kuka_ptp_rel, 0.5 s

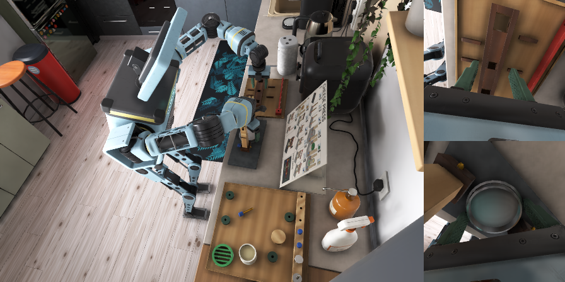R joints 130 2 -125 86 -65 60 26, 479 9 939, 0 -1 -100, 72 -70 1, 103. L joints 125 49 -114 93 100 -77 -56, 526 307 975, 0 -1 -100, 99 -12 0, 57. Torso joints 458. Base. Camera 570 -783 2028, -21 55 -81, 98 12 -17

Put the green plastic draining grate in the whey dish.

R: PTP_REL {A1 5.70, A2 1.12, A3 2.16, A4 0.81, A5 4.74, A6 3.80, A7 -1.85}
L: PTP_REL {A1 0.20, A2 0.10, A3 0.06, A4 0.17, A5 0.00, A6 -0.11, A7 0.09}
